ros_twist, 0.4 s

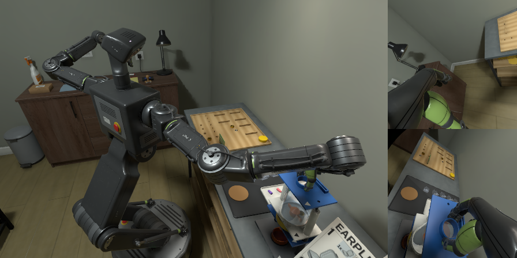R 158 -712 304, 1 -2 -100, 84 55 0, 38, tips 16 20 124, 24 74 126, 6 73 125, -10 43 56, -22 42 51. L 312 482 386, 0 0 -100, -100 0 0, 96, tips 15 12 123, 21 -106 124, 4 -106 125, -13 -107 122, -28 -104 102. Base. Camera -415 -793 815, 61 57 -55, 67 -74 -3

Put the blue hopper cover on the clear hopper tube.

right_twist: {linear: {x: -0.001, y: -0.004, z: -0.017}, angular: {x: 0.05, y: 0.04, z: 0.02}}
right_gripper: {position: 0.024}
right_thumb: {thumb_x: -0.004, thumb_y: 0.000, thumb_z: 0.000}
right_index: {index_x: -0.002, index_y: 0.000, index_z: -0.002}
right_middle: {middle_x: 0.000, middle_y: 0.000, middle_z: 0.000}
right_ring: {ring_x: 0.000, ring_y: 0.000, ring_z: 0.000}
right_little: {little_x: 0.000, little_y: 0.000, little_z: 0.000}
left_twist: {linear: {x: 0.000, y: 0.000, z: 0.000}, angular: {x: 0.00, y: 0.00, z: 0.00}}
left_gripper: {position: 0.096}
left_thumb: {thumb_x: 0.000, thumb_y: 0.000, thumb_z: 0.000}
left_index: {index_x: 0.000, index_y: 0.000, index_z: 0.000}
left_middle: {middle_x: 0.000, middle_y: 0.000, middle_z: 0.000}
left_ring: {ring_x: 0.000, ring_y: 0.000, ring_z: 0.000}
left_little: {little_x: 0.000, little_y: 0.000, little_z: 0.000}
cmd_vel: {linear: {x: 0.000, y: 0.000}, angular: {z: 0.000}}
